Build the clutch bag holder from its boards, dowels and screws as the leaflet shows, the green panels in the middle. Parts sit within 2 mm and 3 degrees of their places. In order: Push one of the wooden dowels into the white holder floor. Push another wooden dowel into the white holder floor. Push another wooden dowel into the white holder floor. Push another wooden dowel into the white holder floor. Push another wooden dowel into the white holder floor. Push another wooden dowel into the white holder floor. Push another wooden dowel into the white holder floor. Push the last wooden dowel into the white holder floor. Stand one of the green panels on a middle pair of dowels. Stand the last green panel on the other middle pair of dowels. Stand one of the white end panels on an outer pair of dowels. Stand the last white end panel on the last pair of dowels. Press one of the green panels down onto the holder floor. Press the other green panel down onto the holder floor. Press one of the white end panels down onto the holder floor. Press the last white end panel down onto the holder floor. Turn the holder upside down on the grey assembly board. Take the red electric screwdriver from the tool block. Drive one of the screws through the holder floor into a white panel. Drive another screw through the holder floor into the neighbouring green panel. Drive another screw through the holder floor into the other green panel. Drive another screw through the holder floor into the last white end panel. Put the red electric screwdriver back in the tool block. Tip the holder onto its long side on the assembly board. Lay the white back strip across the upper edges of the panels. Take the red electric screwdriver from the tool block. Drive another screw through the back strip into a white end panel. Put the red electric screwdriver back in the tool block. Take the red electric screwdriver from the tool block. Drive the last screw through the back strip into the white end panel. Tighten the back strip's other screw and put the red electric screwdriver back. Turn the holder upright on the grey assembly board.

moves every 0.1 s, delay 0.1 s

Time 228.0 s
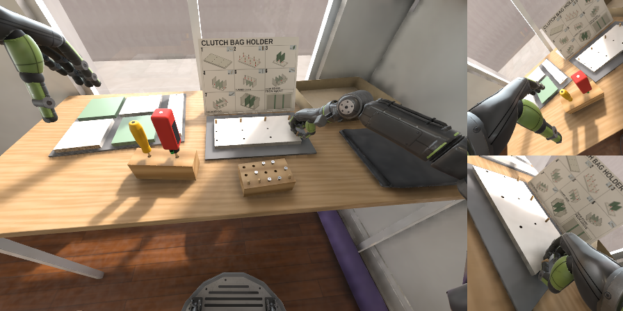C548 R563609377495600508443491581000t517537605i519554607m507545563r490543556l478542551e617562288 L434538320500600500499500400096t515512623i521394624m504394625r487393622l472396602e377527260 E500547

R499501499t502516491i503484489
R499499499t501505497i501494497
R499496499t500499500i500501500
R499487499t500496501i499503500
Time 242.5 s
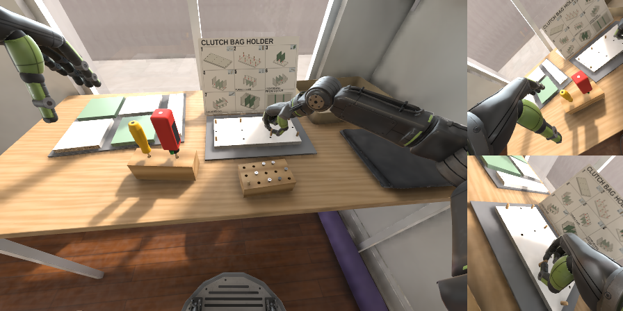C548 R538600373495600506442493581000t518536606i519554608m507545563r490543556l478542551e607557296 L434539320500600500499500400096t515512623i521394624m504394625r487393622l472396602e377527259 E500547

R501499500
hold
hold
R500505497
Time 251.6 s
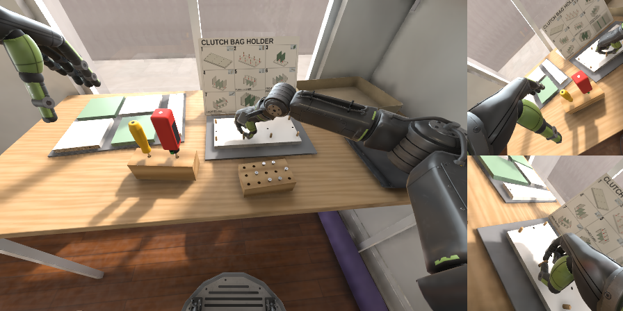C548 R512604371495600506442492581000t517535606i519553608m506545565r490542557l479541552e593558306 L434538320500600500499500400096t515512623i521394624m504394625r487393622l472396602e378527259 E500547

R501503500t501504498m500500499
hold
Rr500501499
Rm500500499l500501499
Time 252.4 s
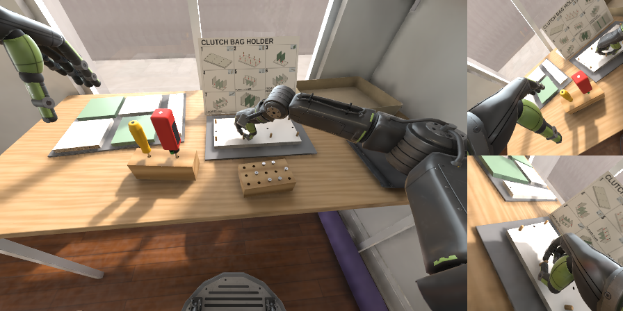C548 R512606372495600506442492581000t518535606i520553608m506545564r490543557l478542552e593559306 L434538320500600500499500400096t515512623i521394624m504394625r487393622l472396602e377527259 E500547

R501511499t503522486i504481485m500500499r500500499l500500499
R501514499t504524484i505479483
R501517499t504525483i505478482
R502517499
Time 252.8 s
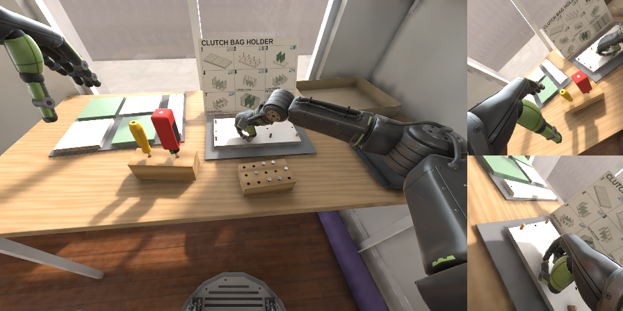C548 R512608372495600507442491581000t517535606i519553608m506545563r490543556l478542551e593561307 L434538320500600500499500400096t515512623i521394624m504394625r487393622l472396602e377527260 E500547

hold
R501515499
hold
R501513499
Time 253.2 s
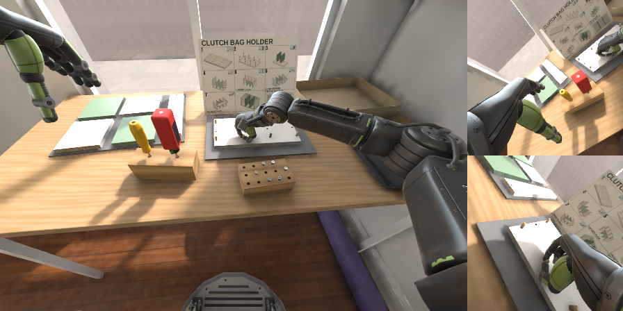C548 R512609372495600507442491581000t517536605i519553608m506545563r490543556l478542551e592561307 L434538320500600500499500400096t515512623i521394624m504394625r487393622l472396602e377527260 E500547

Lt505497501i500497499m500499500
Lt534476502i501487494m500492499r500497499
Lt556446489i503478488m500478495r499488496l498496497
Lt551421468i505469477m500466486r497476488l494493495
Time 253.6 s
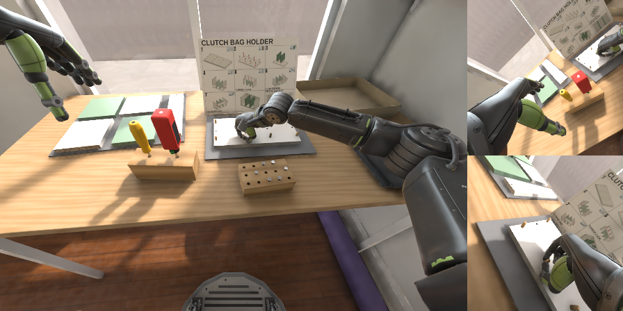C548 R512609372495600507442491581000t517537604i519553608m506545563r490543556l478542551e593561306 L434538320500600500499500400096t538498625i522386621m504388625r487391621l472395602e377527260 E500547

Lt513414454i504476480m500469484r496473484l491487489
Lt484437462r497482487l491485486
Lm501490491r498490492l494489489
Lt489492497i501499499m501497496r499496496l497495494
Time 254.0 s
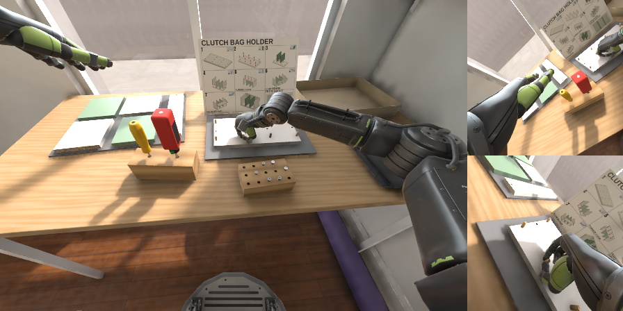C548 R512609372495600507442491581000t517537604i519553608m506545563r490543556l478542551e593561306 L434538320500600500499500400029t562400576i526361603m504351607r483361604l462382592e377527260 E500547

Lt496503506i502502502m500521513r500508506l499498498
Lt493510513i503513511m500579516r503554519l502521512
Lt485516515i503518513m501604476r506595493l510564507
Lt478516511i502519512m501576441r506585452l516578474
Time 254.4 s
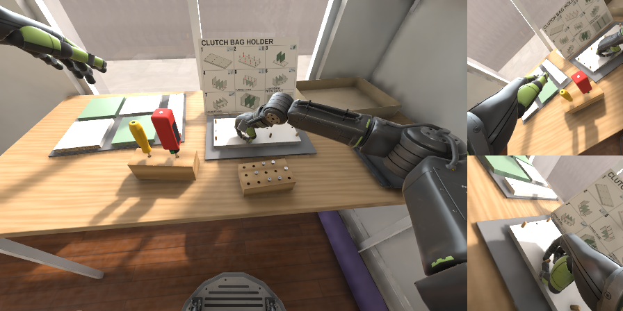C548 R512609372495600507442491581000t517537604i519553608m506545563r490543556l478542551e593561306 L434538320500600500499500400000t551409589i529375614m505432618r487420620l466412605e377527260 E500547

Lt483513506i500514507r503542440l511551453
Lt490507502i500507502r501507464l507514460
Lt498502500m500500494l502499483
Lt500502500i500498498r500500497
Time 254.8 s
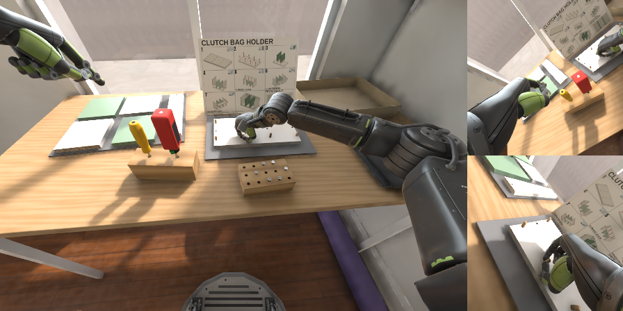C548 R512610372495600507442491581000t517537604i519553608m506545563r490543556l478542551e593561306 L434538320500600500499500400000t533421595i528393624m505460565r490463561l477463558e377527260 E500547

R501506499t504520487i505481485m500500499 Li500497498l501500498
R501500499t503516491i503484489r500501499 Li500497498
R501496499t502509496i502491495e499495501 Lt499500500i501496497
R501495499t500500499i500499500m500500501r500499500e499495501 Lt499500500i501496497
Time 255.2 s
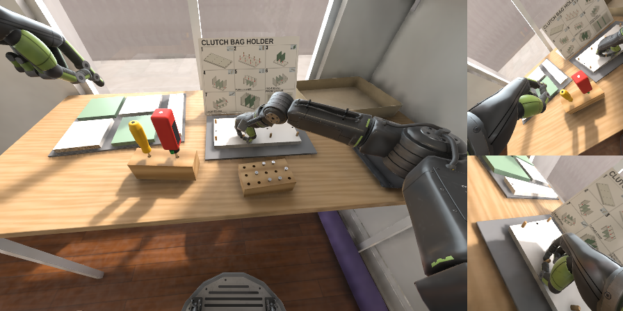C548 R512609371495600506442492581000t517537605i519553608m507545562r490543556l478542551e593561306 L434538320500600500499500400000t534422595i528394624m505460564r490463559l478463555e378527259 E500547

R501490499t500498500i500502500r500499500e501492500 Li501496497
R501482499t500496499i500504499e501492500 Li500496497
R502476499t500493501i499509499m500500502r500499502l500500501e501491500 L502499499500501500500
R503474499500499502500t500496501m500499506r500499504l501497503e503490499 L503499501500503500500
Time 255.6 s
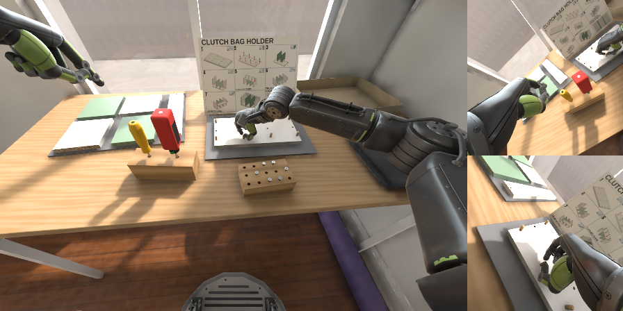C548 R512603371495600506442492581005t517532605i519558607m506545564r490542556l478542551e593557306 L434538320501600500498500400000t533422595i528394624m505460564r490463559l478463555e378527259 E500547

R506472497500496504500m500500506l500499504e509491496 L507502506500506500500
R511469494501494507500t501501500m500500506r500499506l501498504e518493491 L514505513500511500500
R515470492501493509500m500499505l501500505 L519506518500515500500
R516470491501492510500r500499505 L521506520500515500500
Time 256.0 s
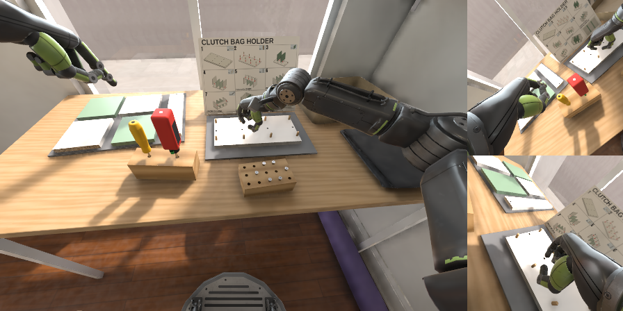C548 R516590369486599507437485576008t517531606i518563608m507544572r490540563l479539557e600554302 L439540326500600499483499401000t533422595i528394624m505460564r490463559l478463555e379527263 E500547

R513477492500492509500m500500502r500500502l500500502 L518506517501514500500
R509485494500494507500r500500502l500500501 L512504512501511500500
R505491496500496505500m500500501 L506501506501507500500
L502500502
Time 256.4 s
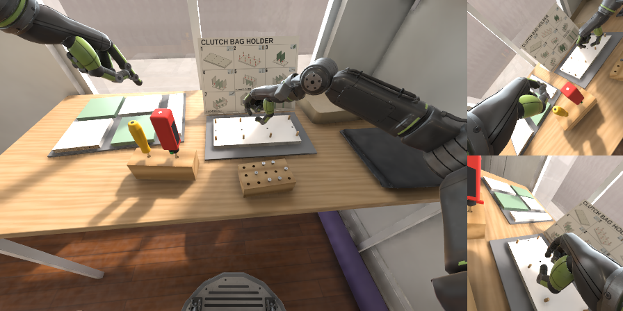C548 R519583367474597506432478570008t518531606i518563608m507544574r490540566l478539559e605555298 L444542332500600500467500406000t533422595i528394624m505460564r490463559l478463555e381527268 E500547

R501498499
L500499499500500500500
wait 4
L500499498
hold
hold
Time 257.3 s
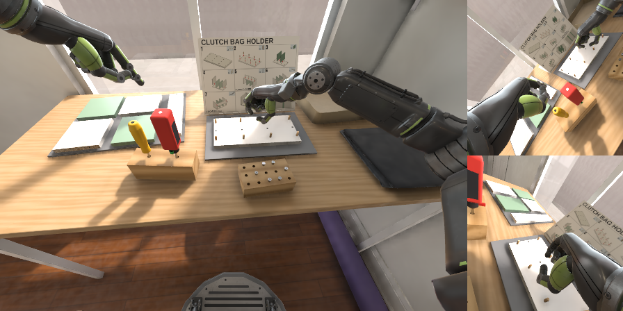C548 R519583367474596505432478570008t518531606i518563608m507543574r490540566l479539559e605556298 L444542332500600500466500406000t533422595i528394624m505460564r490463559l478463555e381527268 E500547

hold
Rt500499502i500501503m500500501
Rt500493509i499510511m499501511
Rt501478517i501525517m498513533
Rt500468516i505535513m499544547
Rt498468507i505529504m501557536
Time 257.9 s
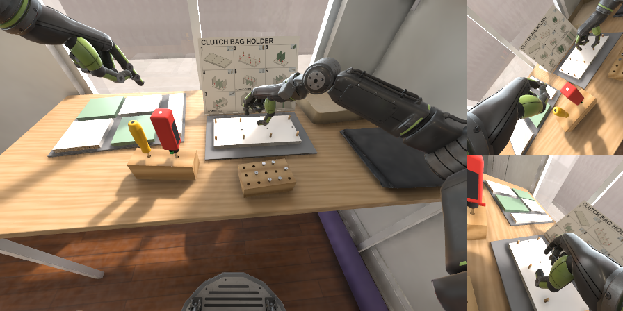C548 R519583367474596505432478570050t518509624i519591626m505558611r490540566l479539559e605556298 L444542332500600500466500406000t533422595i528394624m505460564r490463559l478463555e381527268 E500547

Rt497480500i505515498m502546515
Rt498490498m501524501
Rt499496499
hold
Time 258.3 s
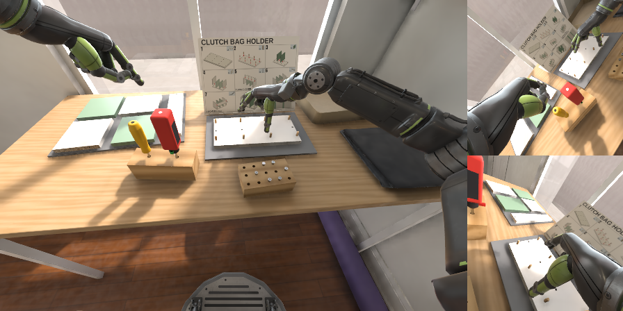C548 R519583367474596505432478570096t515489623i523603625m506605626r490540566l479539559e605556298 L444542332500600500466500406000t533422595i528394624m505460564r490463559l478463555e381527268 E500547

hold
B501502502
B505510506
B511520512
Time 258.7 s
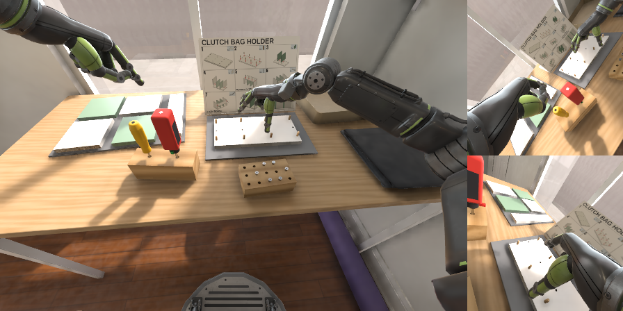C548 R519583367474596505432477570096t515488623i523603625m506606625r490540566l479539559e604556299 L444542332500600500466500406000t533422595i528394624m505460564r490463559l478463555e380527268 E500547

B517531517
B522540523
B526547527
B528552530
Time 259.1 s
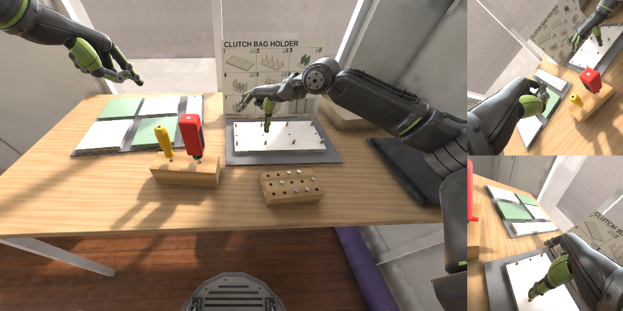C548 R519583367474596505432478570096t515488623i523603625m506606625r490540566l479539559e604556299 L443543332500600500466500406000t533422595i528394624m505460564r490463559l478463555e380527268 E500547

B529555532
B530556533
B529555532
B527552530
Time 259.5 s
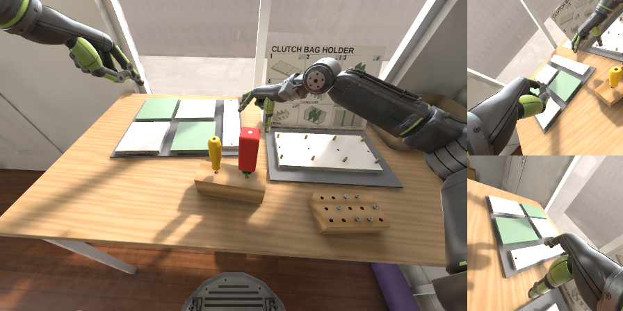C548 R519583367474596505432478570096t515488623i523603625m506606625r490540566l479539559e605556298 L444543332500600500466500406000t533422595i528394624m505460564r490463559l478463555e381527267 E500547

B525546527
B521539523
B517531518
B511521512
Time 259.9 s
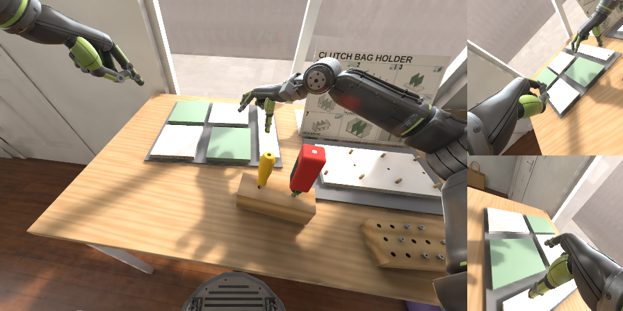C548 R520583366474597505432478570096t515488623i523603625m506606625r490540566l479539559e607555297 L444543331500600500466500406000t533422595i528394624m505460564r490463559l478463555e382527267 E500547

B505509506
R503499498
hold
hold
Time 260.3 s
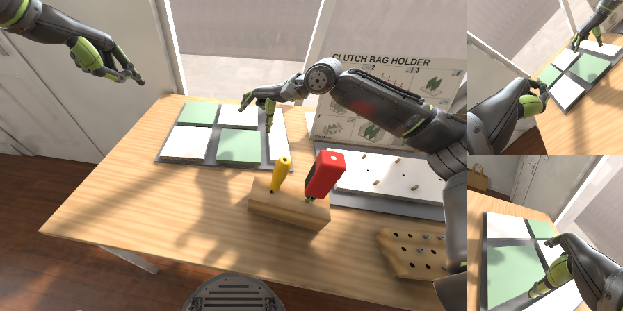C548 R520583367474596505432478570096t515488623i523603625m506606625r490540566l479539559e606556298 L445542331500600500466500406000t533422595i528394624m505460564r490463559l478463555e381526268 E500547

hold
hold
hold
hold
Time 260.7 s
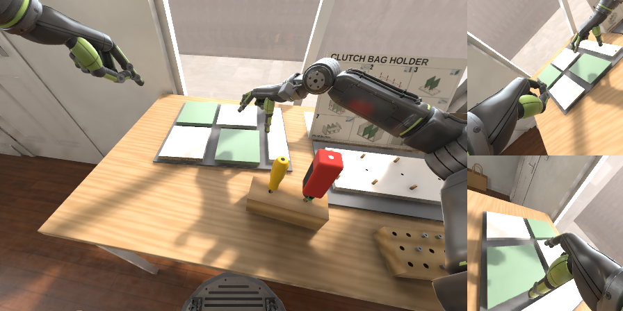C548 R520583367474596505432478570096t515488623i523603625m506606625r490540566l479539559e605556298 L444543332500600500466500406000t533422595i528394624m505460564r490463559l478463555e381527267 E500547

hold
hold
R501500499t500502500i500499500m500498500 L504506502500505500500
R502502499500499501500t500511501i500489500m500488500 L507514507500510500500
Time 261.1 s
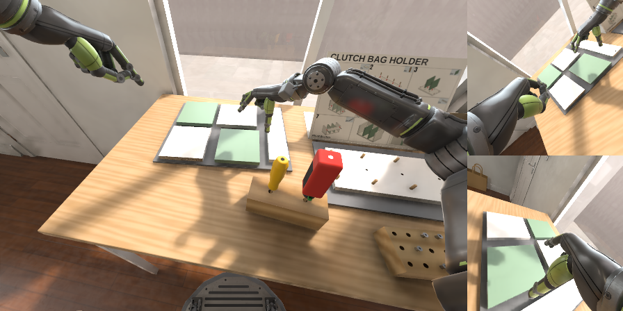C548 R519583367474596505432478570096t515488623i523603625m506606625r490540566l479539559e605556298 L444543332500600500465500406000t533422595i528394624m505460564r490463559l478463555e381527268 E500547

R504506498500498502500t500514501m500488500 L513527514500514500500
R505508498500498503500t500514501i500493499m500488500 L519538519500516500500
R506509498500498503500t500513500i501491499m500488500 L522544521500516500500
R506508498501498503500t500506500i500490500m500489500 L523545521500516500500e508512520
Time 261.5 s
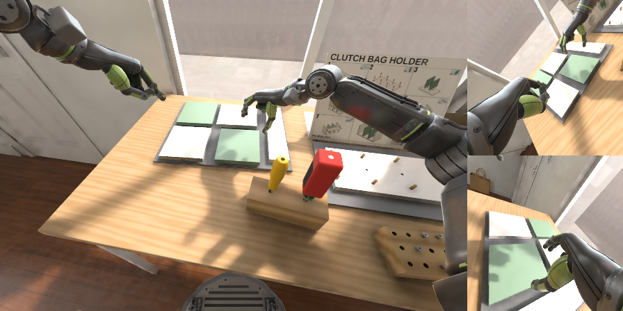C548 R521586366471596505431476568073t515504625i523591625m506592625r490540566l479539559e607558297 L450556339500600499446499416000t533422595i528394624m505460564r490463559l478463555e382531272 E500547

R505508497t500505500i500495500m500495500 L522545521501516500500e510512521
R505508497500499502500 L522545521501516500500e512515524
R505509497500498503500t500507500i500498500m500498500r500500499 L522545522501516500500e515516526
R505509498500498503500t500501500i500498500m500498500r499500500 L522545522501516500500
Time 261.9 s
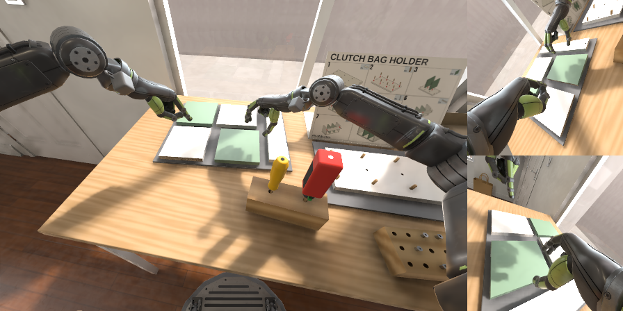C548 R523590366467594504430473567059t515511625i524584625m506584625r490540566l479539559e609562295 L460576349499600499427499431000t533422595i528394624m505460564r490463559l478463555e386537282 E500547

R505509498500498502500t500506500i500495500m500495500r500500499l500500499 L521544521500517500500
R505507498500498503500t500498500i501500500m500499500r500500501l500500501 L520541520500517500500
R504505498i500501500m500501500 L515529514501514499500
R502502498500499501500 L508516507501510499500
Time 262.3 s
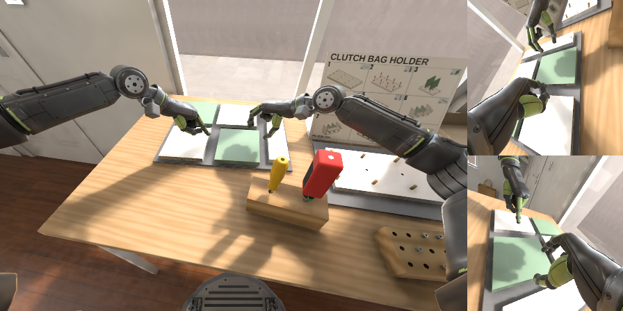C548 R525594365463593503430470565054t515513625i524581625m506581625r490540566l478539560e610566292 L469596359499600499411499453000t533422595i528394624m505460564r490463559l478463555e396548295 E500547

R500500497 L503505502501505500500
hold
L500499499
L500499499500500500500
R499500500 L501500499
